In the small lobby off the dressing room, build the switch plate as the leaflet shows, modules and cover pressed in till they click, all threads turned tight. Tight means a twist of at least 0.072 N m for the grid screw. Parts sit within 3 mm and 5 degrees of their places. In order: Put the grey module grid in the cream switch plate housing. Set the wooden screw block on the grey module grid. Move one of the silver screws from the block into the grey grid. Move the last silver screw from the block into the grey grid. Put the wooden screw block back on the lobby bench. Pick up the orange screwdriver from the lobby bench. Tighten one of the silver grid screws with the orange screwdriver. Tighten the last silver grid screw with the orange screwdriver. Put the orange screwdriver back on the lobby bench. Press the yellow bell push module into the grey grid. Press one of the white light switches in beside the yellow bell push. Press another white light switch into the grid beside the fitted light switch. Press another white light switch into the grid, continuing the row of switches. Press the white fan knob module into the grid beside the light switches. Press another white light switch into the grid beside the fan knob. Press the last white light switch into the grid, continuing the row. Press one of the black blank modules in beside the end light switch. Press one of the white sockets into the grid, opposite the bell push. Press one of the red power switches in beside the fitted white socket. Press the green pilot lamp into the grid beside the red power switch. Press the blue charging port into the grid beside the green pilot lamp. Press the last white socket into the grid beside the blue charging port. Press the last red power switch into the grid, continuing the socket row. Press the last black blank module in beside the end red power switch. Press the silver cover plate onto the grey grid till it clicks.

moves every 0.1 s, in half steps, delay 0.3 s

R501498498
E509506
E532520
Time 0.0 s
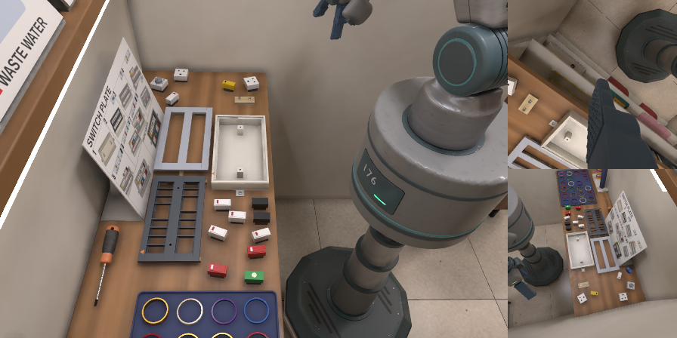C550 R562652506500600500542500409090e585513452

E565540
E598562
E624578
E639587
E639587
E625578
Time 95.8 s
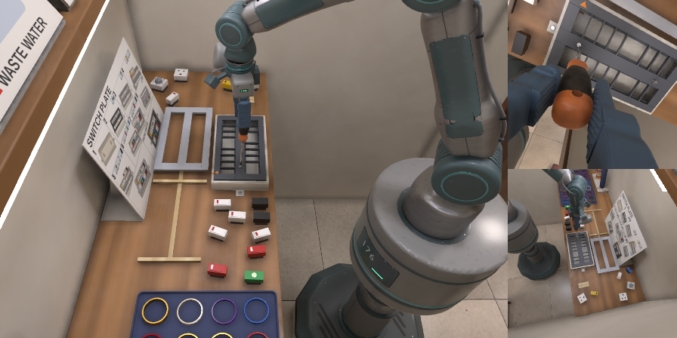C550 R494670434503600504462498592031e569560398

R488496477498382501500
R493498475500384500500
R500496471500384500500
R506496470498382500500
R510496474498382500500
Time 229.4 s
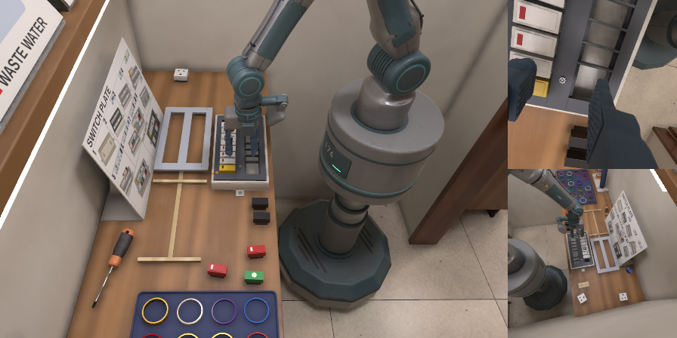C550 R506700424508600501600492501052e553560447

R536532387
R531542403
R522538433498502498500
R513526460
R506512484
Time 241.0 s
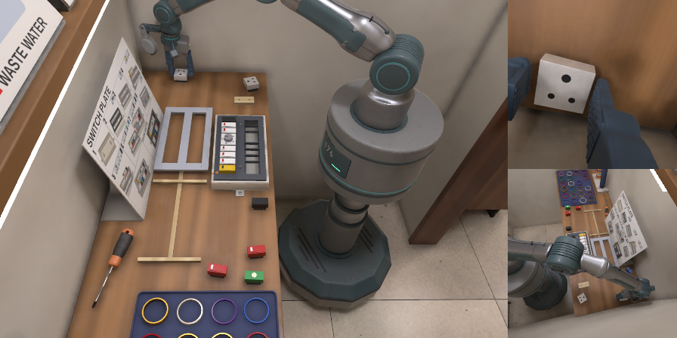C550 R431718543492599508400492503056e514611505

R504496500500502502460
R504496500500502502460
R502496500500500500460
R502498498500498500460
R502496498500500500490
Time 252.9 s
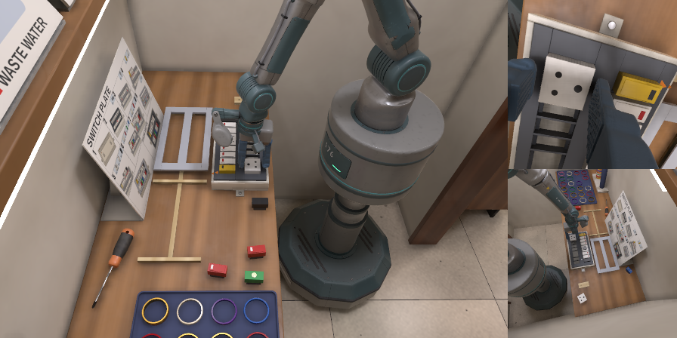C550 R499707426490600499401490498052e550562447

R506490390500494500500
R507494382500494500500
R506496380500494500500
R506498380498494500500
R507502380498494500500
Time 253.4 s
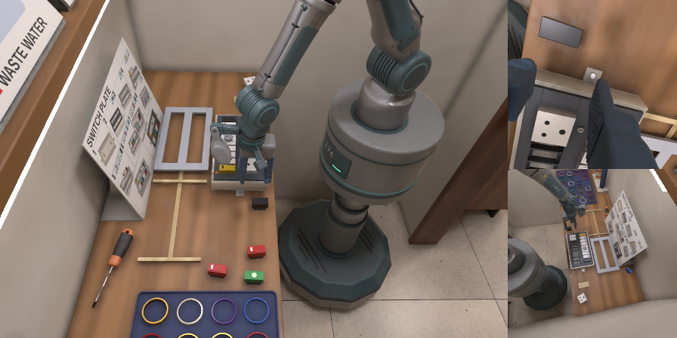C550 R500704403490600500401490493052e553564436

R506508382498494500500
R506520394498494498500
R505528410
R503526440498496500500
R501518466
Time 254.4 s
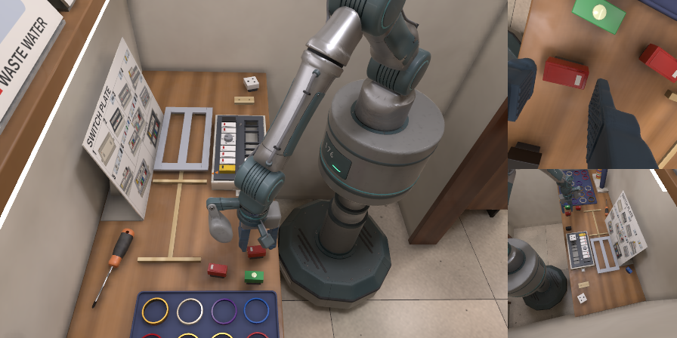C550 R502711363491600499401491487052e551578413

hold
R501498504
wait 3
R502502502
R504508503
R504516503500498500500
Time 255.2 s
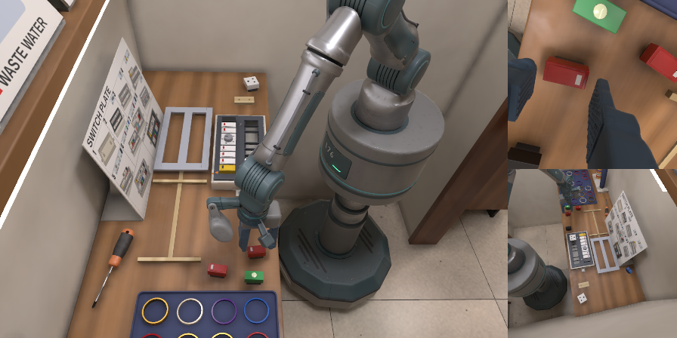C550 R502711363491600499401491487052e551578413

R502520502
R502520502
R501516504
R503512505
R502506502500500500460
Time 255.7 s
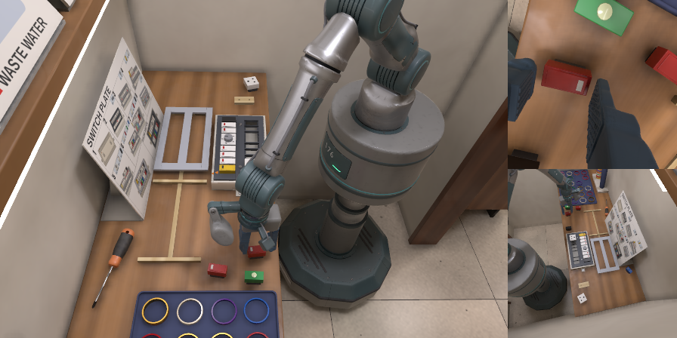C550 R502716363491600499401491486052e549580411

R502502502500500500460
R502498502500500500460
R502496502500500500460
R500496502500500500490
R501486504500500502490
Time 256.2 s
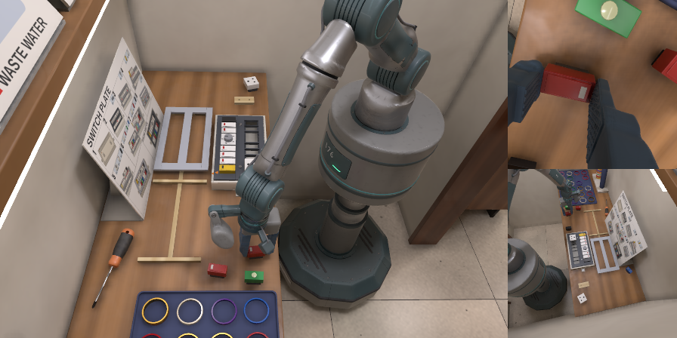C550 R502718363492600499401492486044e549581410

R502472513500502502490
R501446543
R499430575500504498500
R497424601498504498500
R498434613500506498500
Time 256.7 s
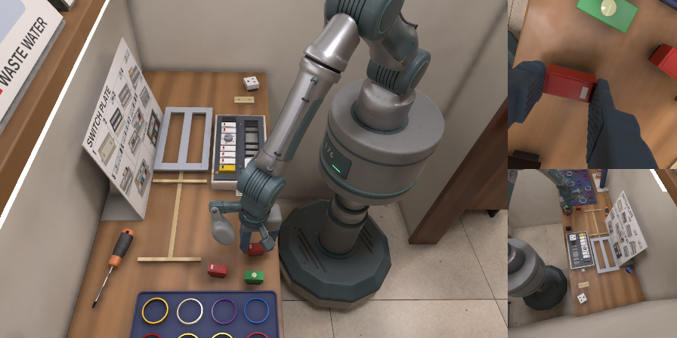C550 R502713366491600499401491486044e551577414

R497454623
R496472629502506500500
R496488633502506500500
R497494635502506500500
R497498635502504500500
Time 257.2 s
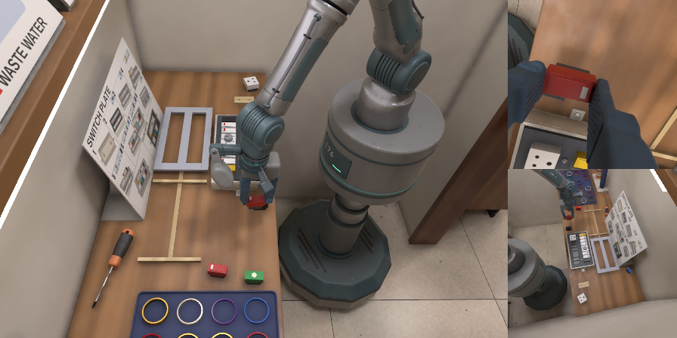C550 R501698395491600498401491491044e556562435

R498502633502506498500
R498514622502506498500
R497528604502504500500
R499534566502504500500
R502532530
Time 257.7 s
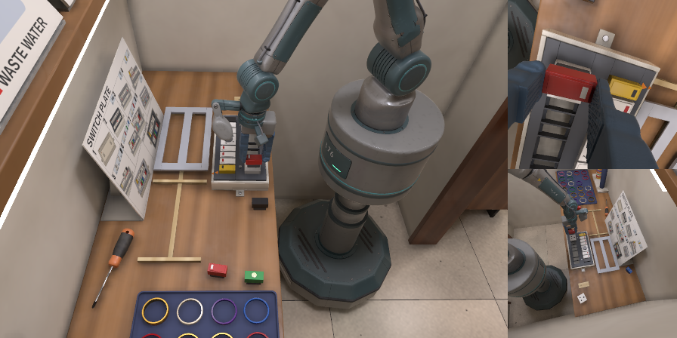C550 R500699429492600498400492496044e557558451

R502520508
R502506502
hold
hold
hold
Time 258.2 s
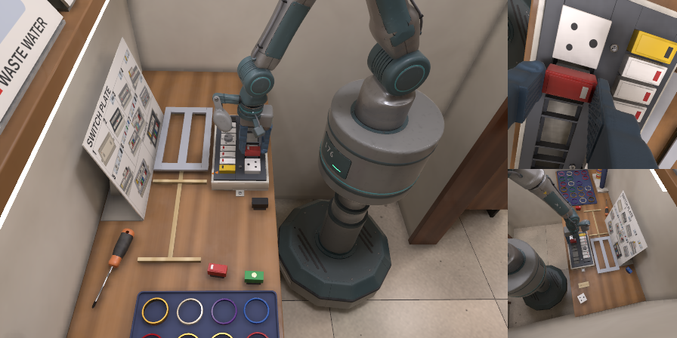C550 R499706438492600499400492497044e552560453

hold
R502498498
R502498496
hold
R502498500
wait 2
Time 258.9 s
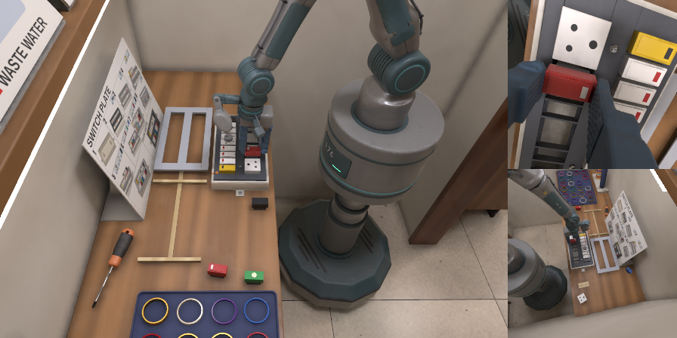C550 R499706438492600499400492497044e552560453

R500504500500500502500
R500512500
R502518500
R502520500
R502522500
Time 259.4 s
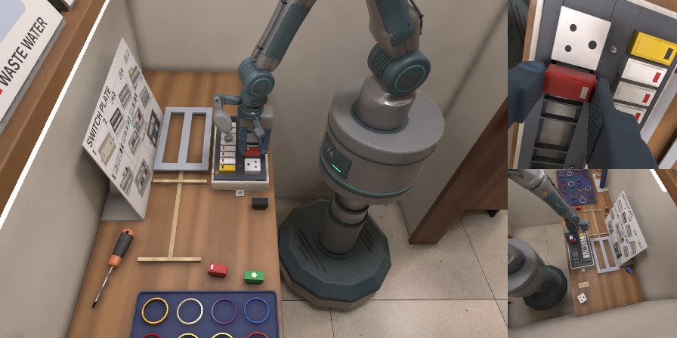C550 R499707438491600499400491497044e550561453

R502520500498500502500
R502518500
R500520500
hold
hold
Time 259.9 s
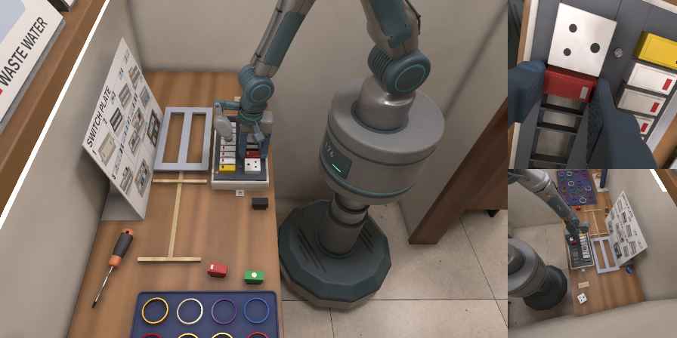C550 R499712438491600499400491497044e547563452

R502506500
R502500498500500504510
R502498498500500502508
hold
R504498502500500502500
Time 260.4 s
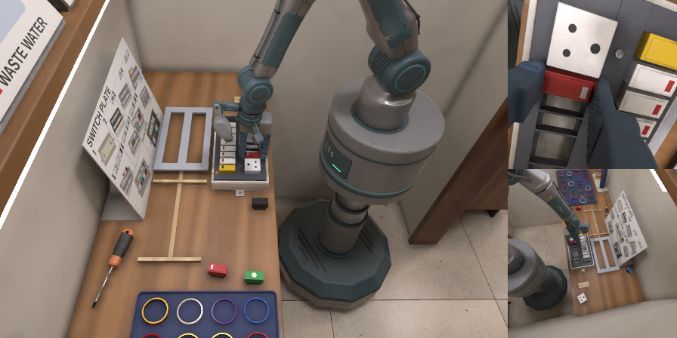C550 R499712438492600499400492497045e546564452

hold
R502496500
R500492500
R498480500
R500472498
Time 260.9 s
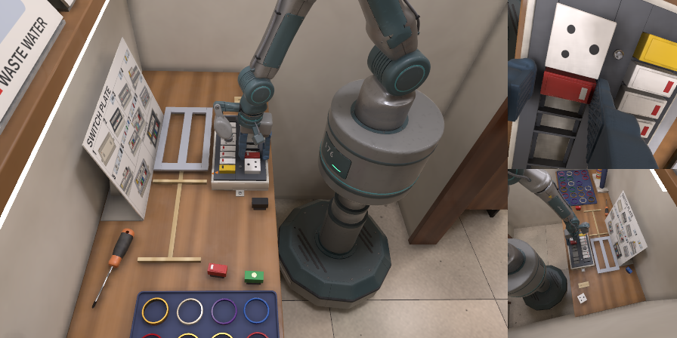C550 R499712438491600499400491497052e547563452

R501472488
R502478470
R502480438
R503482408500502500500
R503488388
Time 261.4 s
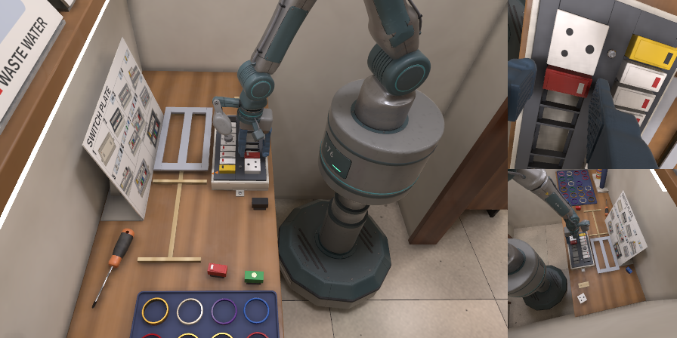C550 R498707435491600499400491497052e551561451

R504494382500502500500
R504498378
R504498378498502500500
R503500378
R503498378498502500500
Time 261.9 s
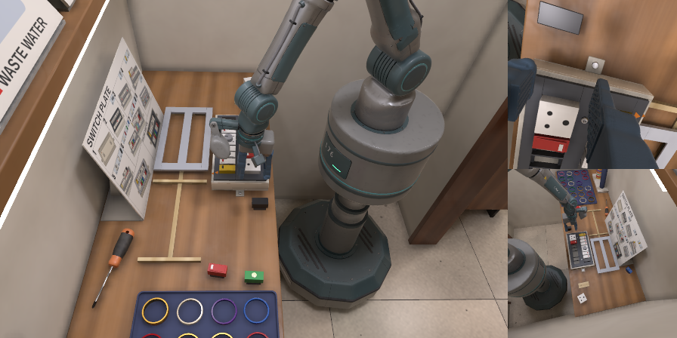C550 R499704407490600500400490499052e553564437

R502498378
R502500378500502500500
R502502380
R503506382498502500500
R502516394498502500500
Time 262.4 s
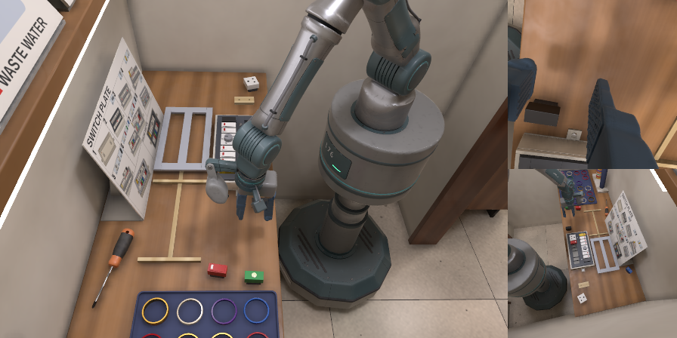C550 R500705374491600501400491501052e552572421

R502526410498502500500
R501526440
R500520466
R500508488
hold
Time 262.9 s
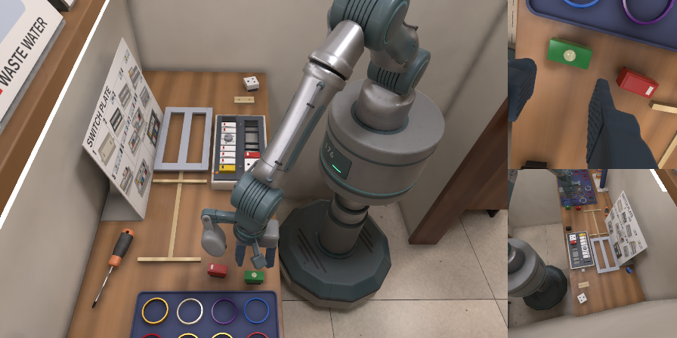C550 R500710348491600502400491502052e551584406

R500496502498500500500
hold
R502498502
R504504504
R506508504
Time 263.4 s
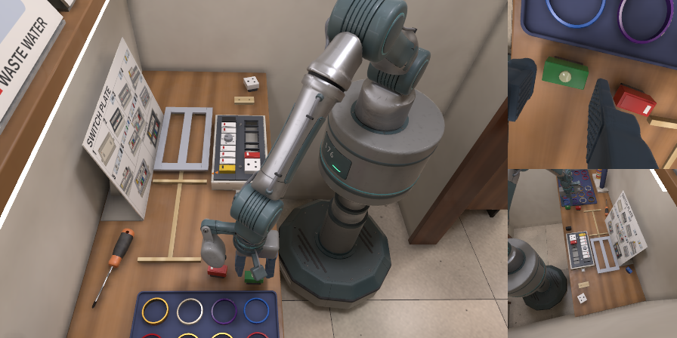C550 R500711347491600500400491503052e551586404

R504516504
R502520502
R502520502
R502516502
R504512504
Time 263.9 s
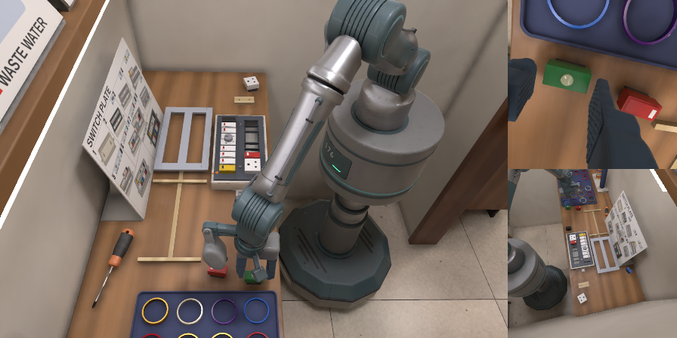C550 R501715347491600500400491502052e550587403

R502506502500500500460
R502500502500500500460
R502498502500500500460
R502498502500500500460
R500496502500500500490
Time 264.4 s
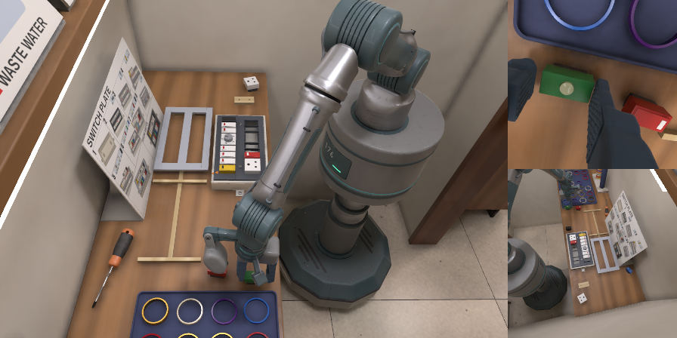C550 R501718347491600501400491502046e549589402

R500486506500500500490
R500472514498500500490
R502446542
R502428574500498500500
R499418596
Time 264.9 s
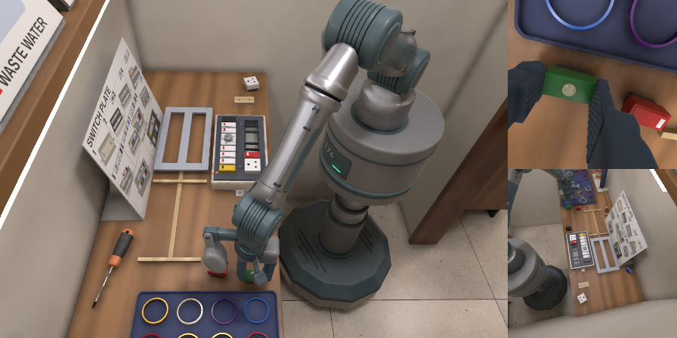C550 R501716347491600500400491502044e550587403

R499420606
R498432616
R500450624502498498500
R500470630
R499484634
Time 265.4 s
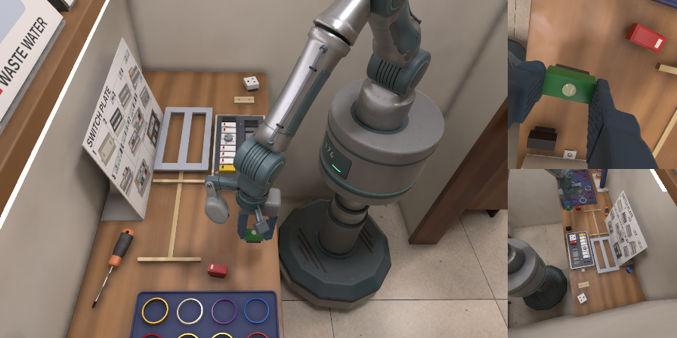C550 R501697371491600499400491501044e556569422

R499494636502498500500
R499498636
R500498636
R499498636
R499502634502498500500
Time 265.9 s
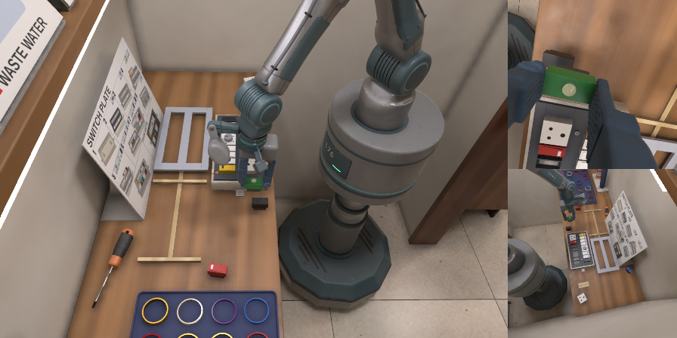C550 R500693405491600499400491500044e559559441

R499510630
R499532610
R500556584
R502558548502498500500
R501542518
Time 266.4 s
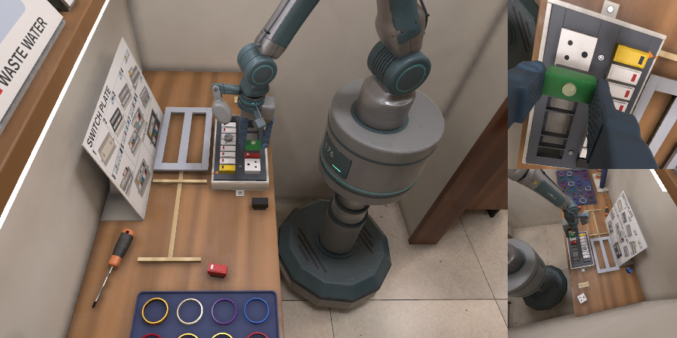C550 R499696438491600499400491499044e559556455

R502520504
R504506500
hold
R502498500
hold
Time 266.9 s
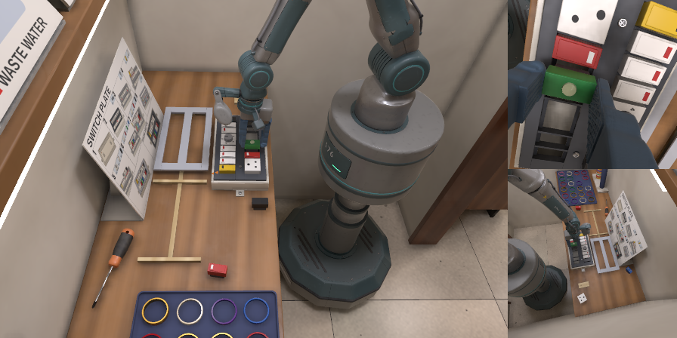C550 R499706444491600499400491498044e552560456

R502506498
R502512498500500502500
R502518498
R502520498
R502520500
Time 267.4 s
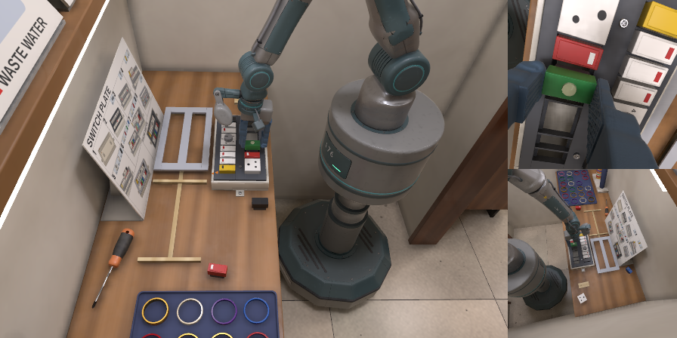C550 R499707444491600499400491498044e550560456

R502520500
R502518500
R502520500
hold
hold
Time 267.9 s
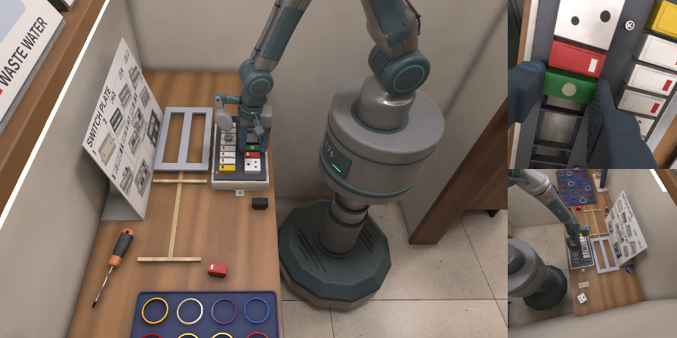C550 R499712444491600499400491498044e546563455

R502506500
R502502500500500502510
R502500500500500502508
hold
hold
hold
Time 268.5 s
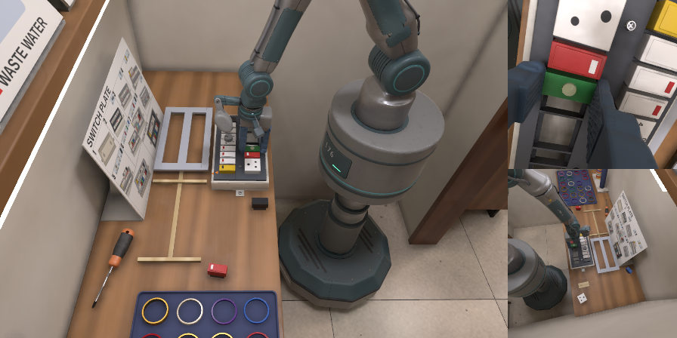C550 R499712444491600500400491497048e546563455

R502496500
R500492500
R500480500
R500472500500498502500
R498476502500488500500
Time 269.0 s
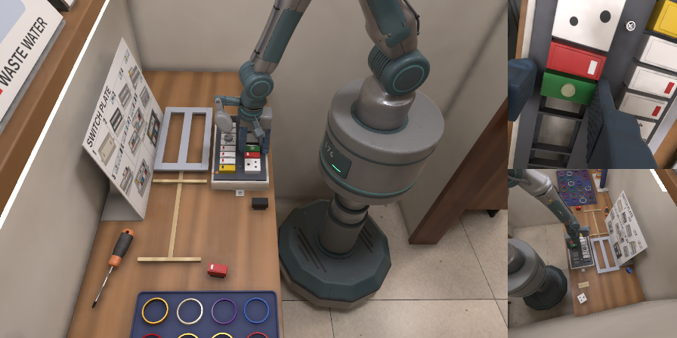C550 R499712444491600500400491497052e546563455

R494484506500472498497
R485482511502446498500
R481476515503424496500
R478472519503412497500
R475474522505406498497
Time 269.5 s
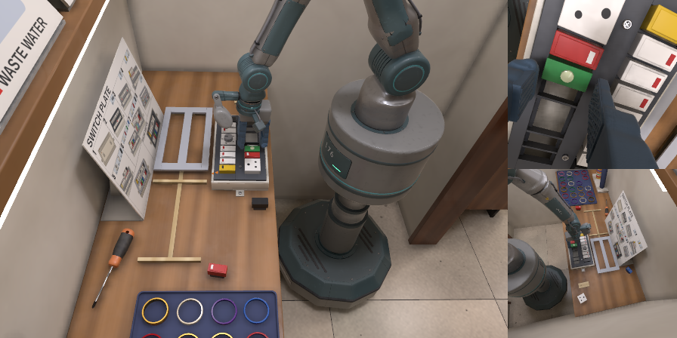C550 R497707445491600498403491477049e550561457

R474474526506404499500
R470474529507404498500
R465474537506406501500
R460476541505406502496
R452480553505408503500
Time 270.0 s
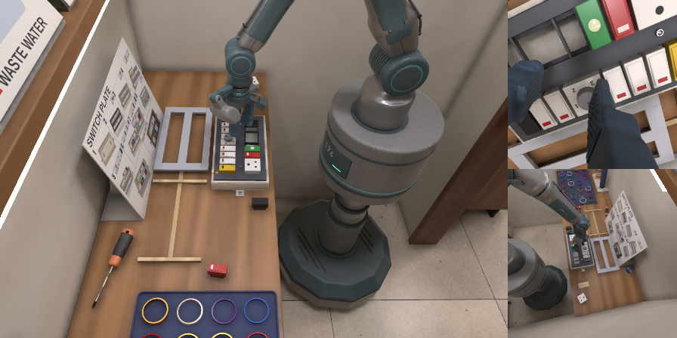C550 R489700451496600497453495412046e550560461

R443484565507412503500
R434492576506424502500
R430496585504434503500
R428498588503438505500
R428498588502438505497
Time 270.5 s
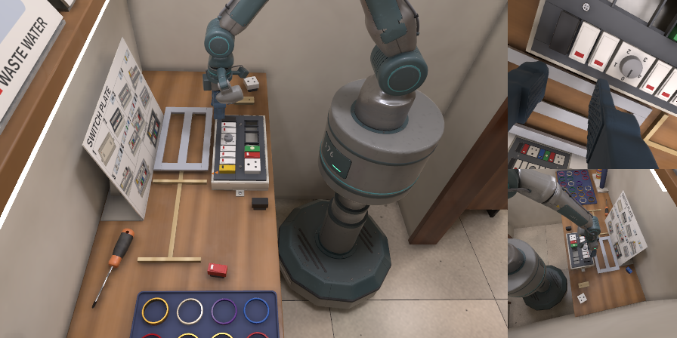C550 R475696466496600498530500405042e544563468

R428498587502438504500
R428498589502440504495
R429498587503440506500
R426500583502438506500
R423510572502432506500
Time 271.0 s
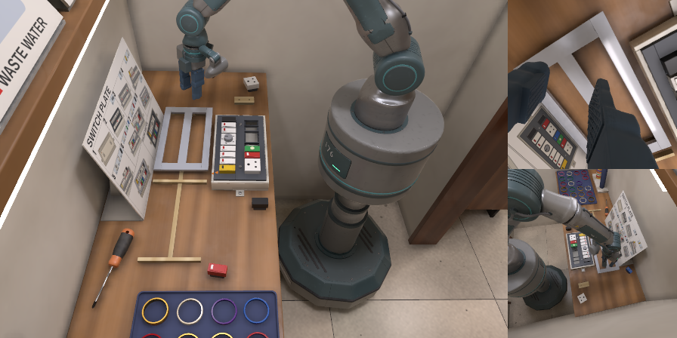C550 R455696490495600496577501436037e533573480

R419524556499428507500
R416540531498426507500
R418552508499426506496
R425558491499430506500
R435554483498438506500
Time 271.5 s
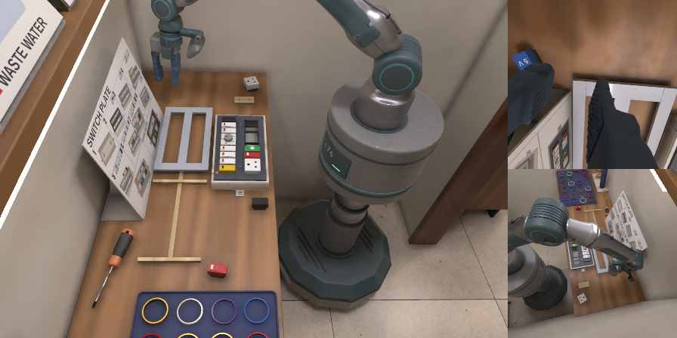C550 R434701506494599491600505493037e519592490

R452540484499454506500
R470526487499472504500
R488510491499488502500
hold
R503496497501500503500
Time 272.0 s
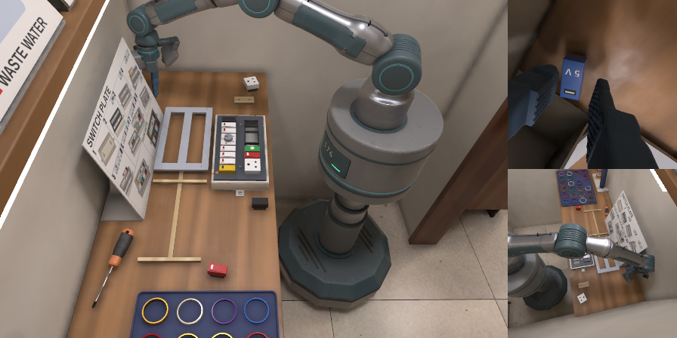C550 R418713504497599487591508540033e507615491

hold
hold
R503498499
hold
R503500499
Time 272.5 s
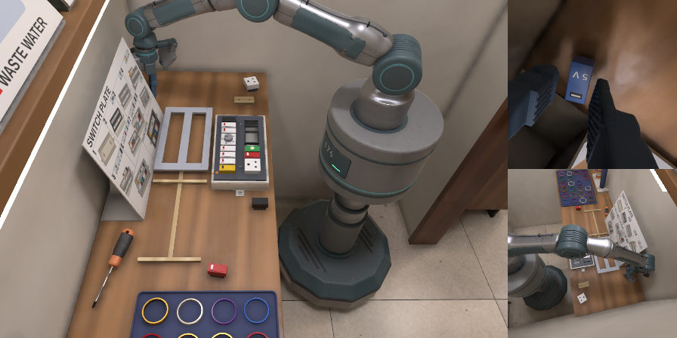C550 R418714504496599487591509541033e507616491

R503504499499500502500
R503512497
R503518497
R502520496
R501518498
R503514499
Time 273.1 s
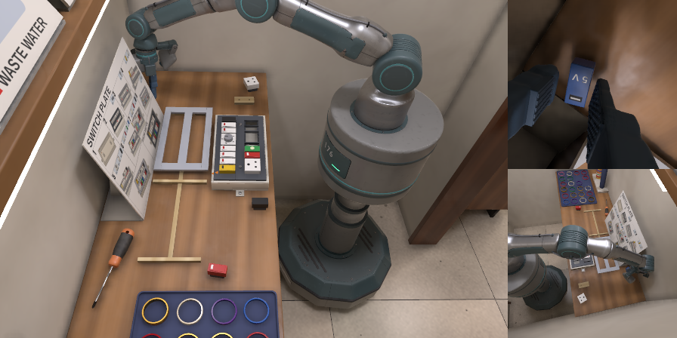C550 R418716503496599487591509541033e507617491

R503508499
R503502499500500500467
hold
R503498499
hold
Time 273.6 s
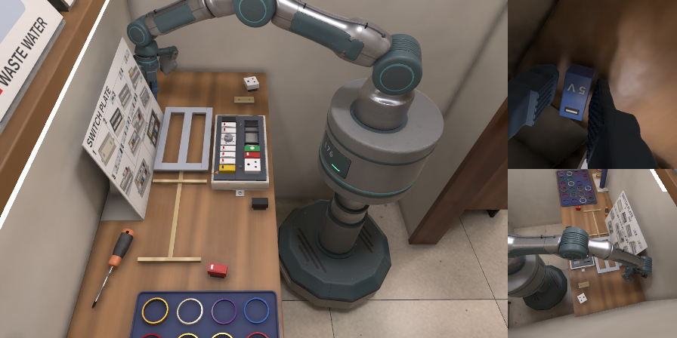C550 R417721503496599487591509541033e506620491

hold
hold
R503492499
R503482499
R514468502500510500500
R539454506500528500500
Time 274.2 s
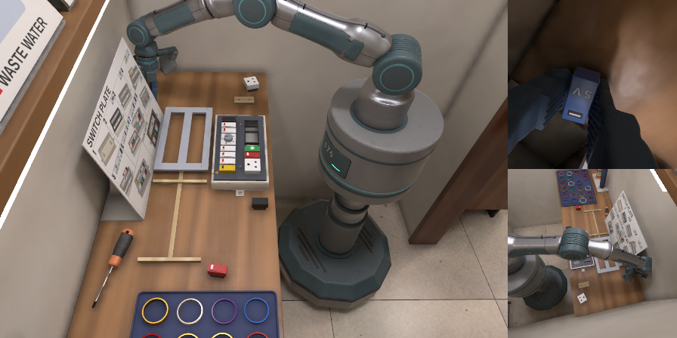C550 R417721503496599487591509541021e506620491

R564454512500546500500
R585468517500558500500
R598488519500566498500
R602496520500568498500
R601504519500568498500
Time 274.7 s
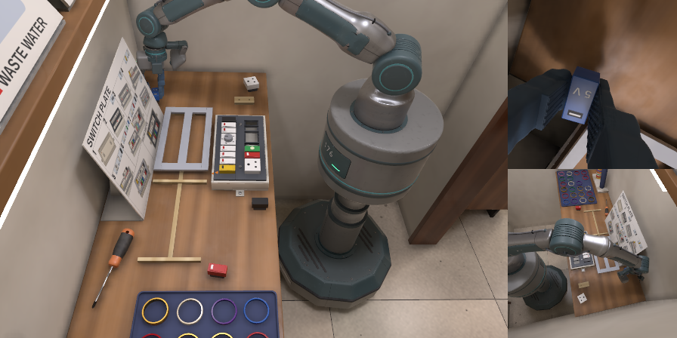C550 R428712506491599489599510513021e514601492

R598512519500568498500
R580524517499556498500
R551536508501538497500
R525536504501520497500
R510522501
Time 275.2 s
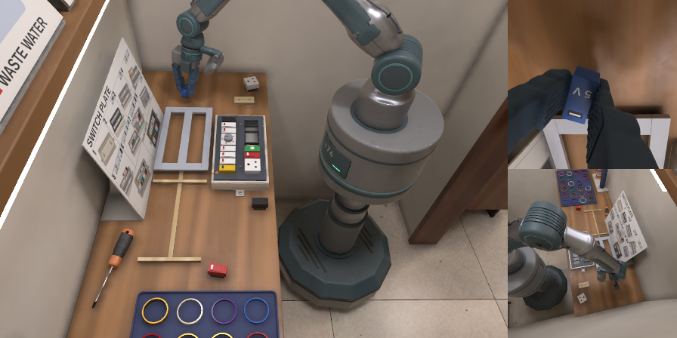C550 R453715511486599495588510454021e526584494

R504506499
R503500498500500500500
hold
hold
hold
